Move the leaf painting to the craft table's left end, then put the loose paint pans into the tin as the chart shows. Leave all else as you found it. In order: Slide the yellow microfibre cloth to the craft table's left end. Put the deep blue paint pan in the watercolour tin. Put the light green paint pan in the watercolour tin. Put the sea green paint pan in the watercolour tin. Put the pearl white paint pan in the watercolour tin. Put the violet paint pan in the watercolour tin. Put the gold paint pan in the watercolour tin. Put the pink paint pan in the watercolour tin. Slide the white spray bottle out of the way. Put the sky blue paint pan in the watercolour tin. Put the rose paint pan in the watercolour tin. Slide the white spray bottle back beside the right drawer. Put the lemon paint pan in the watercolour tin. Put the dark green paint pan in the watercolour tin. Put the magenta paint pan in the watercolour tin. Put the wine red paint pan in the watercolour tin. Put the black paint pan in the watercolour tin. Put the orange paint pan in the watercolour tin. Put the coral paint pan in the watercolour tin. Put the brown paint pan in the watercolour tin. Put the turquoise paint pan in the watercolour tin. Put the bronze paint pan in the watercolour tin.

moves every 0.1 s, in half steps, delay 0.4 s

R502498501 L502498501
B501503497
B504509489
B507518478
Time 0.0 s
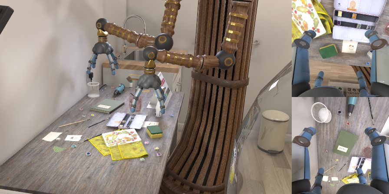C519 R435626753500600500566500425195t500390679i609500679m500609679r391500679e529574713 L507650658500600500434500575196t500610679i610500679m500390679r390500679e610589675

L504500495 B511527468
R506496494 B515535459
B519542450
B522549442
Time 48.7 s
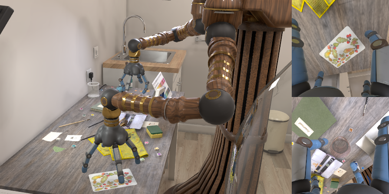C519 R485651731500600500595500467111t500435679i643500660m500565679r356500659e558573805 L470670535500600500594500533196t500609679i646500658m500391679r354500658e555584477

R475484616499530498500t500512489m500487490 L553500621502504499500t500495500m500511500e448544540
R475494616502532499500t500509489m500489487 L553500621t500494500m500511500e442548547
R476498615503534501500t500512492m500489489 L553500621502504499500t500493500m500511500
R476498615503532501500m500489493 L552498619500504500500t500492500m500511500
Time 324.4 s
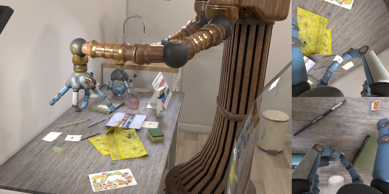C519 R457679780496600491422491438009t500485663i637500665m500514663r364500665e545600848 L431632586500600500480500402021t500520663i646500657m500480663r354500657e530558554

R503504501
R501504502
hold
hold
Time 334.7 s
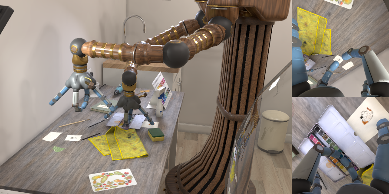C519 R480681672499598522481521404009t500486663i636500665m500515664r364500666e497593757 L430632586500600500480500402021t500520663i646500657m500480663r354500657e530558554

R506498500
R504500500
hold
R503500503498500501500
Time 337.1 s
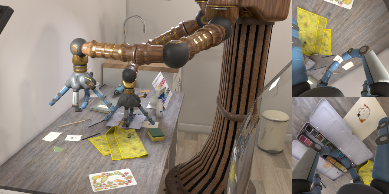C519 R480682670500600502480502402018t500481663i640500663m500519664r366500668e499597771 L431632586500600500480500402021t500520663i646500657m500480663r354500657e530558554

R500474506500496500500
R491464525500482500500
R480456550500466500500r498500498
R468444574502452499500e480446561
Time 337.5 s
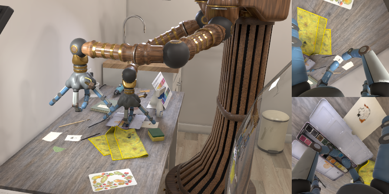C519 R480682670500600502480502402021t500479663i645500658m500520663r357500660e499597771 L431632586500600500480500402021t500520663i646500657m500480663r354500657e530558554

R463432587503442501500e481434573
R464430595503440501500e489436583
R470434604502444499500e498442588
R482442612502456499500e510450596
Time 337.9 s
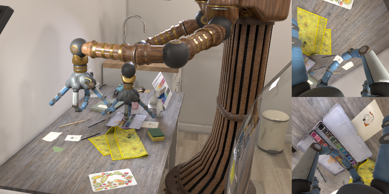C519 R478675675499600502494502400020t500480663i645500658m500520663r356500659e497593777 L431632586500600500480500402021t500520663i646500657m500480663r354500657e530558554

R493452616502466499500e521458600
R500466607503458501500e524462588
R506478591503444501500e524460577
R507484573503436501500
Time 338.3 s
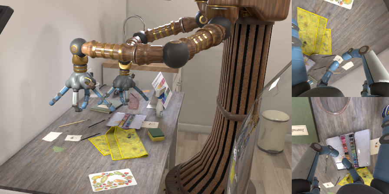C519 R470661696497600502537503407020t500480663i645500658m500520663r356500659e495579796 L430632586500600500480500402021t500520663i646500657m500480663r354500657e530558554

R508488564503434501500
R509492561500434500500
R509494561500434500500
R510496559501434502500e527466549
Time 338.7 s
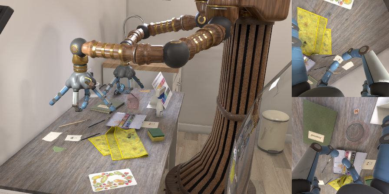C519 R470653717496600502563504422020t500480663i645500658m500520663r356500659e501570818 L431632586500600500480500402021t500520663i646500657m500480663r354500657e531558554

R511500552499434503500e528468547
R511506545498432501500
R513512542498434501500
R523526544498438501500
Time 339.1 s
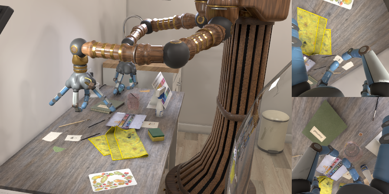C519 R471651732494600500595506469020t500480663i645500658m500520663r356500659e508563831 L431632586500600500480500402021t500520663i646500657m500480663r354500657e531558554

R535542546498446501500
R551560539498468501500
R562572528500488500500e532538524
R557566517e520534511
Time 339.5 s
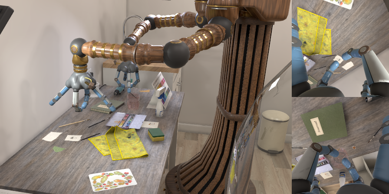C519 R474652743494600495598507520020t500480663i645500658m500520663r356500659e514557840 L431632586500600500480500402021t500520663i646500657m500480663r354500657e531558554

R543550508
R521526504
R507506501
hold
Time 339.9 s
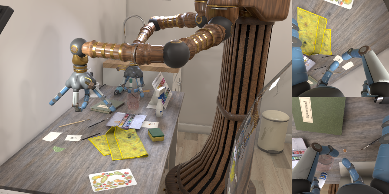C519 R482663750495600493589508545020t500480663i645500658m500520663r356500659e523562848 L431632586500600500480500402021t500520663i646500657m500480663r354500657e531558554

hold
hold
hold
hold
R503518503t500498500m500502500
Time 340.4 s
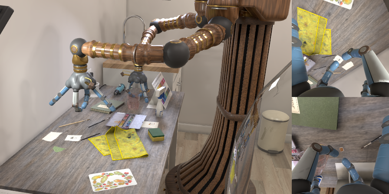C519 R489672751495600493589507546020t500480663i645500658m500520663r356500659e524566849 L431632586500600500480500402021t500520663i646500657m500480663r354500657e530558554

R505536502
R504542500
R502540499
R503534501
R501524502
R503512501
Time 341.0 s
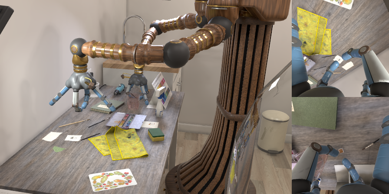C519 R490677751495600494589507546023t500478663i645500658m500522663r356500659e525568848 L431632586500600500480500402021t500520663i646500657m500480663r354500657e530558554

hold
hold
hold
Rt500506500m500495500r498500498
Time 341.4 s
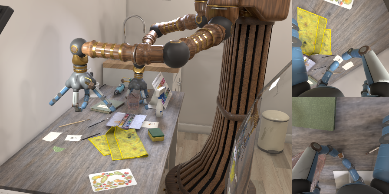C519 R490684751495600494589507546024t500478663i645500658m500522663r356500659e525573847 L431632586500600500480500402021t500520663i646500657m500480663r354500657e530558554

hold
Rt500506500m500495500
Rt500506500m500495500
Rt500506500m500495500
Rt500501499m500498499
Rt500501497i497500503m500497497r499500499
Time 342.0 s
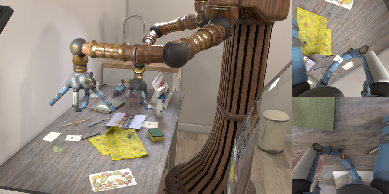C519 R490684751495600494589507546016t500483663i645500658m500519663r356500660e525573846 L431632586500600500480500402021t500520663i646500657m500480663r354500657e530558554

Ri495500505r501500501
Ri494500505r501500501
Ri496500503r501500501
hold
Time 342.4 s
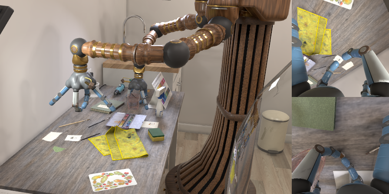C519 R490684751495600494589507546011t500486665i645500658m500517665r357500660e525573847 L431632586500600500480500402021t500520663i646500657m500480663r354500657e530558554

Ri498500502
hold
R501494502
R501482502i502500498
